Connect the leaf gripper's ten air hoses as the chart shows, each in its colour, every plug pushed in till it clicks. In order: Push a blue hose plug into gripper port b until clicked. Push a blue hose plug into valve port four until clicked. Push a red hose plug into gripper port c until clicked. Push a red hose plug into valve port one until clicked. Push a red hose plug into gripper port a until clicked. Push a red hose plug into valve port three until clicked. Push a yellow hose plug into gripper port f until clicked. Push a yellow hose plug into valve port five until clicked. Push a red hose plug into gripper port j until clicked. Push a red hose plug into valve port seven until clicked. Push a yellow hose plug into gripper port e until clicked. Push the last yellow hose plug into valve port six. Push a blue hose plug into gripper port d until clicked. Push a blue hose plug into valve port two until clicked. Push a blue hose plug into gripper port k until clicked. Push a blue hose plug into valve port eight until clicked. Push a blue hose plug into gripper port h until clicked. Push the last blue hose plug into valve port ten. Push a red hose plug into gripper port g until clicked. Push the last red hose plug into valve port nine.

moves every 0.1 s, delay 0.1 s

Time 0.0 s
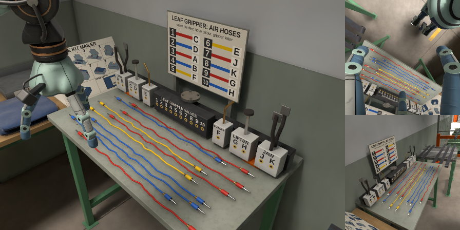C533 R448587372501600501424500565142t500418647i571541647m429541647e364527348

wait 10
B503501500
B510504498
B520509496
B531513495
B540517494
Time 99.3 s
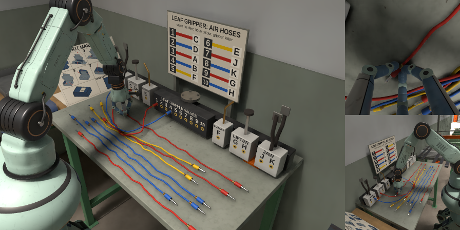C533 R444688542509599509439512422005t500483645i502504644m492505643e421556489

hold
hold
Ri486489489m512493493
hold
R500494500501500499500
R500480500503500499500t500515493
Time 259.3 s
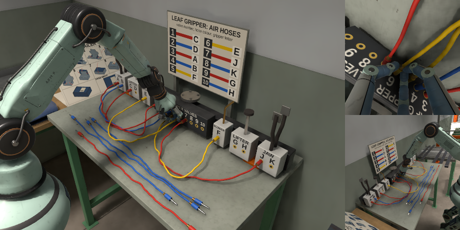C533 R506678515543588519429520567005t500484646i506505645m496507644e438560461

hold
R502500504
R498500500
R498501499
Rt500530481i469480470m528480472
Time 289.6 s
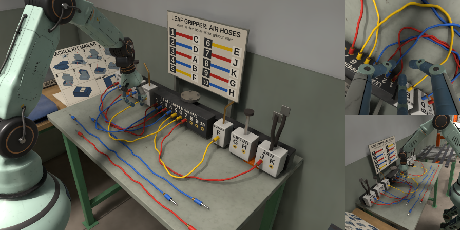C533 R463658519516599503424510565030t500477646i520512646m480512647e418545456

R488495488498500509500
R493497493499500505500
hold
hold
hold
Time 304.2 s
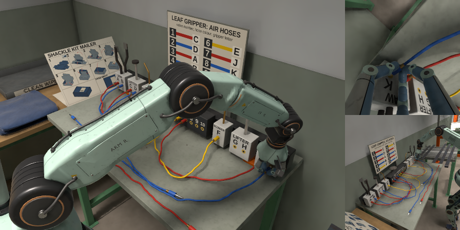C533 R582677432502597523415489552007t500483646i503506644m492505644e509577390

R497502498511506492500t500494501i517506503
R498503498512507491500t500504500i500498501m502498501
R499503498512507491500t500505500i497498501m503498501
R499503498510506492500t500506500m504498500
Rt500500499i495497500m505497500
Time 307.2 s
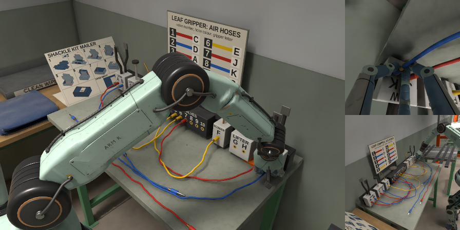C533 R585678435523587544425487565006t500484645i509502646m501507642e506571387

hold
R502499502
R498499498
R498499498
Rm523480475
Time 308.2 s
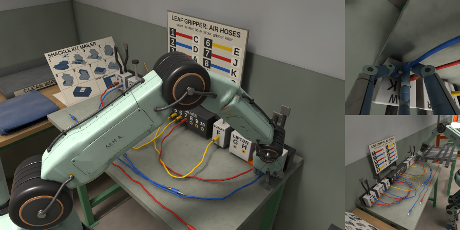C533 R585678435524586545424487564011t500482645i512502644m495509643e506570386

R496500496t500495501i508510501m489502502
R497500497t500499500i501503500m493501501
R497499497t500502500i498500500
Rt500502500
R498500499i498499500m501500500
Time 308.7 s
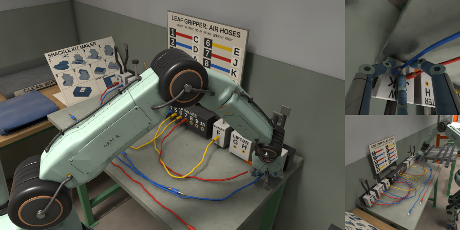C533 R583677433524586545424488564033t500477647i521512647m478512647e505568386

Ri499499500
R500500500m502499500
R500498499
R495486496
R486475494499500499500
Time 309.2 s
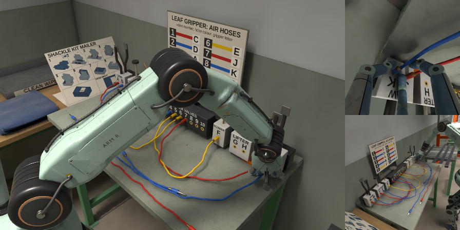C533 R583677432524586545424487564030t500477647i520511647m480511647e504567385

R469472499498497500500
R453478506496493502500
R446485512494490503500
R443492515493489504500
R442496517492487504500
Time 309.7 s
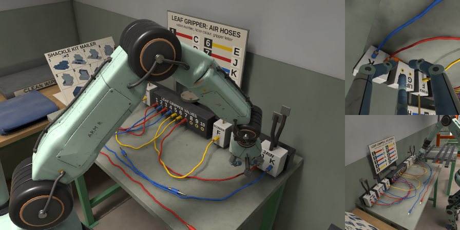C533 R561665435518589541418490557030t500477647i520511647m480511647e491553385

R442498518492485503500
R442499518492483502500
R442499518491482501500
R442499519491481500500
R443500519492481500500
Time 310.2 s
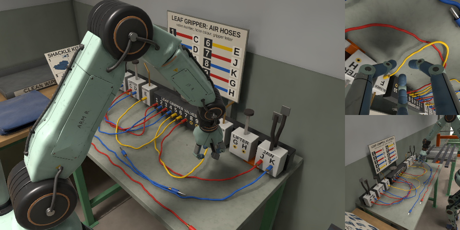C533 R530664444506595530405496532030t500477647i520511647m480511647e477544389

R443501519492480499500
R444502518493479499500
R443502518493478498500
R443503519494478498500
R443505519495478498500
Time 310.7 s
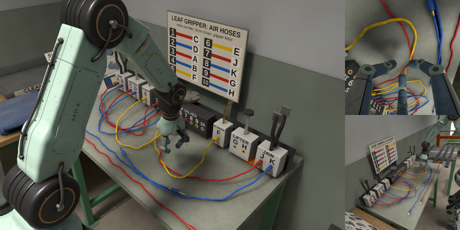C533 R498665453501599517400502493030t500477647i520511647m480511647e464540394

R444507518495478498500
R445510517495478498500
R447515517495479498500
R455523514495483499500
R464528511495486500500
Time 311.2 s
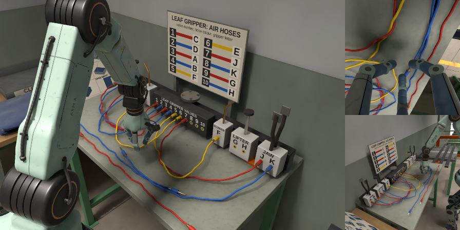C533 R468671463501600507411504455030t500477647i520511647m480511647e454541403

R476527508495491501500
R485522505496494501500
R494512502
hold
hold
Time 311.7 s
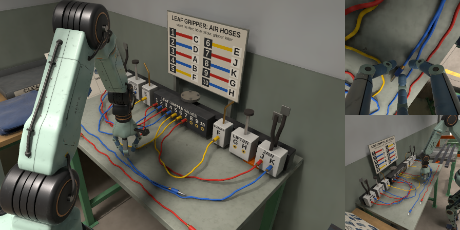C533 R458683465500600500418500443030t500477647i520511647m480511647e451549415

R500499500500500500500
R500500500
R499500500
R494502503500498500500
R488504506500496500500
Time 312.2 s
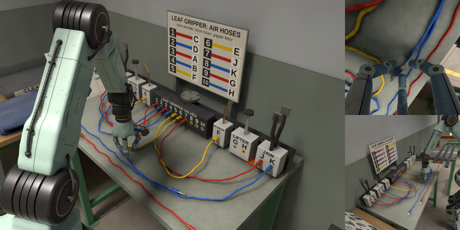C533 R458682465500600500418500443030t500477647i520511647m480511647e451549415

R488506507500496500500
R491506505500496500500t500502499i499499499m502499499
R495508502t500506498i493496497m507496497
R499510500t500504500i496498500m504498500
R500510500t500505498i494497497m507497497
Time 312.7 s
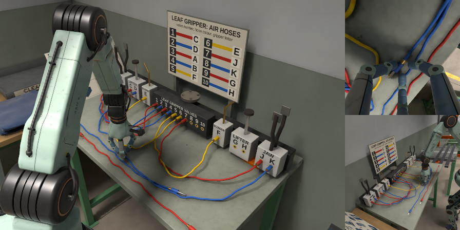C533 R453686468500600500421500438022t500481646i517509645m484509645e449552419

R500507500501500499500t500502501i499500502m501500502
R499504499503500494500i498499501m502499501
R498502498506500490500t500497501m497501502
R498502499505500492500i497498501
R499503500i497498501
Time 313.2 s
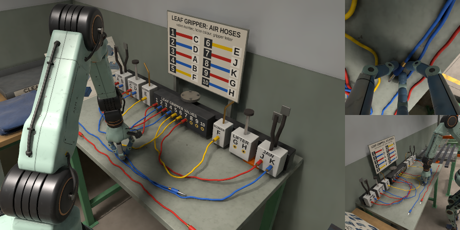C533 R453688468509599506422511439017t500481647i513508646m487508646e447552419

Ri497498501
Ri497498500
Ri496498500m497502501
Rt500501500i499500500m499501501
Rt500509496i491495495m509495496
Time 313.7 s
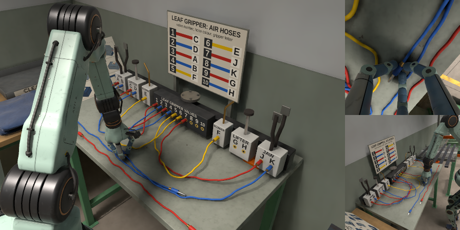C533 R453688468511599506422512439015t500480647i509505646m486508645e446551419

Rt500517492i483490488m518490489
Rt500521489i478487482m523487484
R500501500i480486484m515489489
R500498500m517489488
R500486499502501500500i481486485
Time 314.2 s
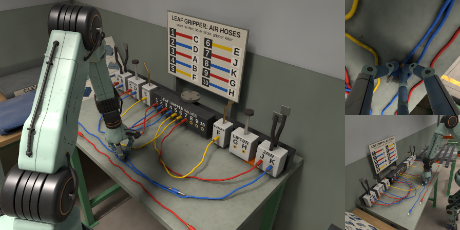C533 R453688468511599506422512439006t500483645i505505644m494505642e446552419

R502470499504503499500t500514494i486490490m511492493
R506456500506508499500t500513494m510492493
R512450501506514499500i486490490
R521449504506521500500t500515493i485489489m511492492
R530454508505525501500t500517492i483488487m514490490
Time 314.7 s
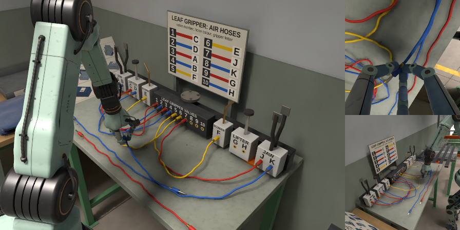C533 R457668468514598513413519454006t500483646i505505644m494505643e445541406

R538462512504528502500t500519490i480487484m516489488
R543472516503530503500t500520489i479486483m517488487
R546489521500531504500
R548505524497531506500t500517491i482488486m514490489
R546519526496529507500t500515493i485489489m512491492
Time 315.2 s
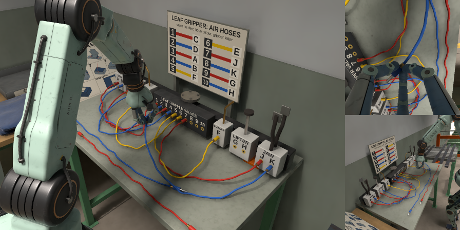C533 R479654476514599510401513507005t500483646i505505644m494505643e450539401

R543527526496527506500t500514493i486490490m511492493
R542532526497526506500
R540533526498523506500t500516492i483488487m513491490
R536531524499519504500t500518490i481487485m516489488
R531527522501514502500t500520489i479486483m518488486
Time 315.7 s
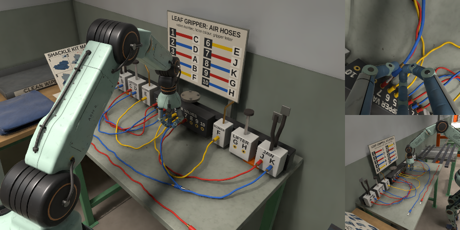C533 R502669490502600498415503552006t500483646i505505644m494505643e466561421

R523520519502509501500
R516514514503504500500
R508507508502502499500t500518491i482487486m515489489
Rt500516492i484489488m513491491
R500500500t500514493i486490489m511492492
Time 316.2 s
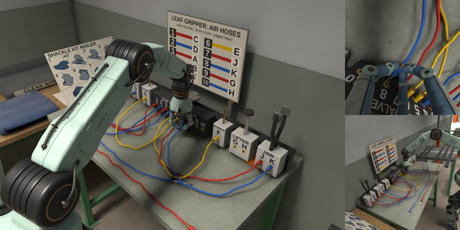C533 R511677498501600500422500562005t500483646i505505644m494505643e474576429

hold
R500500500500499500500
R501500502499497502500
R501500504498496503500
R502500504
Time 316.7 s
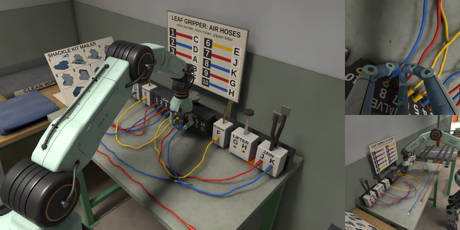C533 R511677498499600499420500560006t500483646i505505645m494505643e474577429

R503499504499499501500
R504500503
R504500504
R504499504501500499500
R503500504503500497500
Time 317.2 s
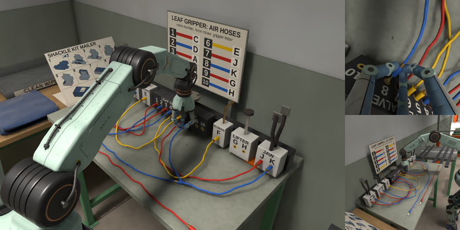C533 R513677500498600498419499559006t500483646i505505645m493505643e475581431

R503500503505500495500
R503499503507500493500
R503499503509500490500t500515492i484489488m512491491
R503500504511500489500t500517491i482487486m514489489
R502500503508500492500t500519490i480486484m517488487
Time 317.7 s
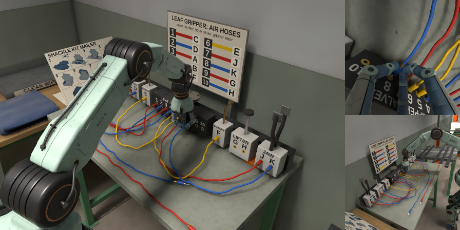C533 R515677502511599510419503559006t500483646i505505645m494506643e473575428

R501499501t500520489i479485482m518488486
Ri479485483
hold
Ri479486483m517488486
R500500500501500499500t500514493i487490489m510491492
R499501499503500497500t500503498i502499498m497499499
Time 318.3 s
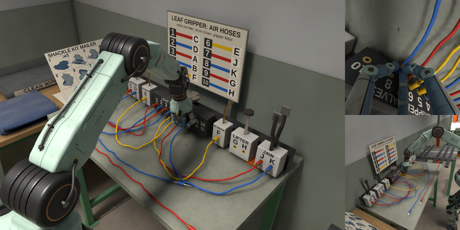C533 R515677502515598515419504559005t500484646i505505644m494506643e472571427

R499501499505500495500t500495501i514505502m488505503
R499501498506500494500t500494501i516506503m487505504
R498502498507501493500t500494501i517506503
R498502498508501492500t500503501i501499502m502499502
R498502498508501492500t500505500i497498500m504498500
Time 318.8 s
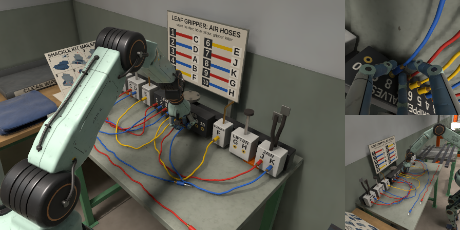C533 R515678502524594524420505560027t500478647i519511646m482510646e469566424

R498502498508501493500t500506500m505497500
R499501499505500496500t500506499i494497499m505497499
Rt500501500m505497500
Ri495498500m501499500
Ri496498500
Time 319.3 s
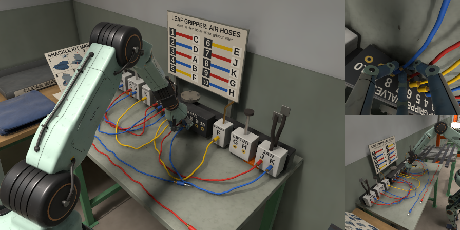C533 R515678501533588533422507562016t500483647i514508646m487508647e467563423

Ri496498500
Ri495497500
Rt500513494i486492491m516491491
Rt500525487i474484479m529483479
Rt500533478i467480466m536478466
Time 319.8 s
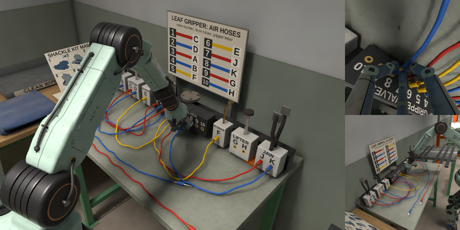C533 R515678501533588533422507562008t500483647i506505645m492507645e467563423

Rt500532479i470481470m531479469
Rm528479471
R500499501i473482473
R502498503501501500500
R504498505501502500500
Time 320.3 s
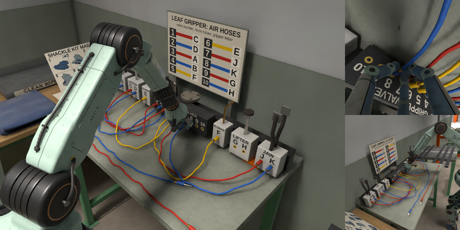C533 R515678501534588533422507562003t500485646i503505643m497507644e467564423

R506498507501502501500
R507498509501502501500
R509498511502502500500
R511497512502501500500
R512497513502501500500t500530480m525478473
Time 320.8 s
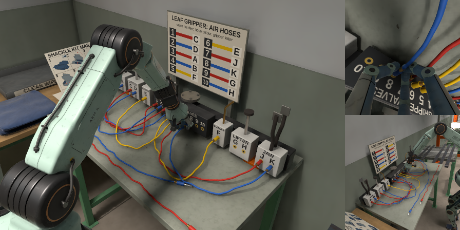C533 R516679502534589531425505566004t500485646i507503644m500508642e468565424

R512496514i467484471m522479475
R508492511t500526482m517479479
Ri467491473m513480481
R502490505i469491474
hold
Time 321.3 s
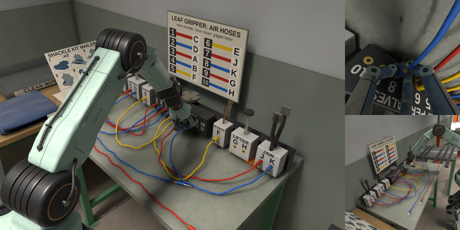C533 R519680505534589532426504567006t500490644i507495642m512507637e469568425

hold
Rm511480482
hold
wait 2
R501490504t500526482i468491474
hold
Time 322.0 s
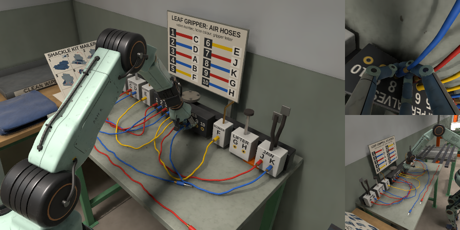C533 R519680505534588532426504567006t500490644i507495642m513507636e469568426

hold
hold
hold
hold
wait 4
R499496500501500500500t500525483i470490475m510482483
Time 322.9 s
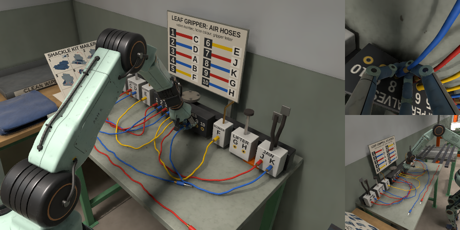C533 R519680505534588532426504567007t500489644i507495642m513506636e469568426

R498501497500500500500t500515491i481496487m501488493
R497502496t500498499i500507500m483499505
R496501496499499500500t500489502i512515505m471506510
R496499496499498500500t500489502i514516505m469507510
R496498497499498499500t500491502i511512504m472508507
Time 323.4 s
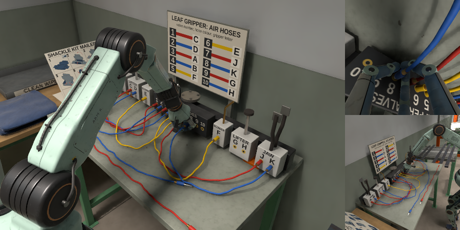C533 R518681504534588532426504567010t500483645i513503644m495508643e469567425

R495497497499498499500i505506501m479505503
R495496497500497499500m483504502
R495495497i499501500
R495494498499498500500
R496495499m497503501
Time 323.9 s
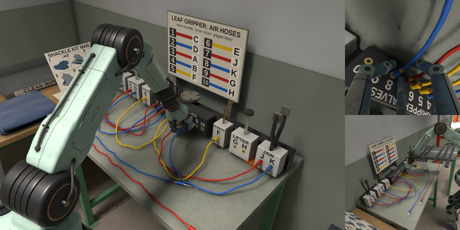C533 R515679502534588533423506564036t500477647i520511646m471512647e468565423

R498497499m501501501
Rm504500500
Rm506500500
Rm508500500
Rm508499499
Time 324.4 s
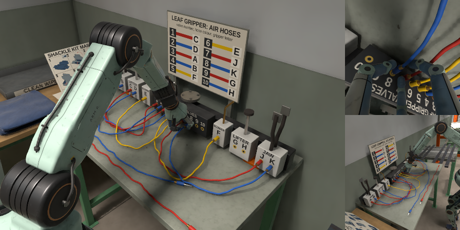C533 R515678501533588533422506563034t500477647i520511647m473513648e467563423

Rt500505500i496498500m508498499
R500500500500499499500m507497499
Rt500505500i496498500m506497499
R500500500t500505500i496498500m505497500
Rt500501500i496498500m504497500
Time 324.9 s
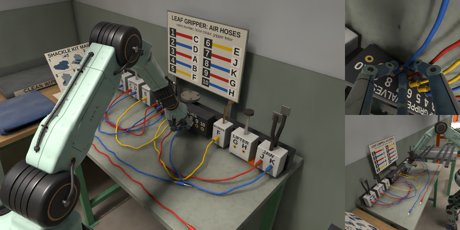C533 R515678501534588533422507562021t500482647i516509647m483510647e467563423

Rt500499500i496497500m504497500
Ri496497500m505497500
Ri495497500m505497500
Ri495497500m501500500
Rt500507497i492496495m508495495
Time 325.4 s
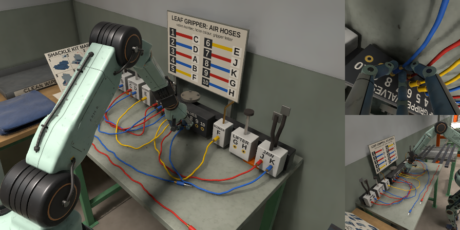C533 R515678501534588533422507562014t500481647i511506647m489507647e467563423

Rt500519490i479488484m522487484
Rt500530482i468481470m533481471
Rt500532480i469480469m532480469
R500500500m531480470
R502500502i473481472m528480472
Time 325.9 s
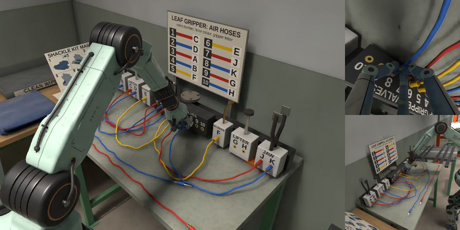C533 R515678501534588533422507562004t500483646i502504643m496506643e467563423

R504500503500501501500
R505499505
R506499506501501501500i473481473
R507500507501502501500
R508500508
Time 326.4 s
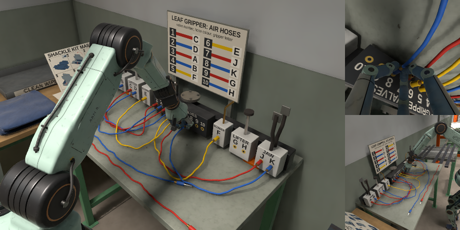C533 R515678502533589532423505564004t500484646i503505643m496506643e468564423

hold
hold
R504500503
Ri472481472
hold
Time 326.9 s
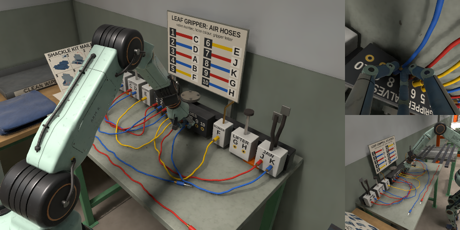C533 R517678503533589532424505565004t500484646i503505643m496507644e468565424

hold
R505500504501501500500
R507500506501502500500
R508499507501502500500
R508499507
R509500508
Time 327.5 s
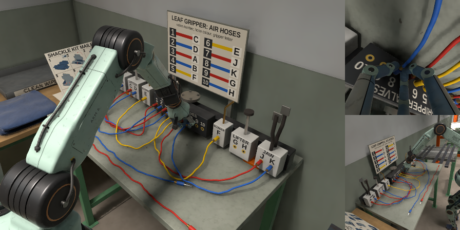C533 R517678504534589532425505566004t500484646i504505643m496507644e469566424

R509500508501500500500
R509500508
hold
hold
R503500503
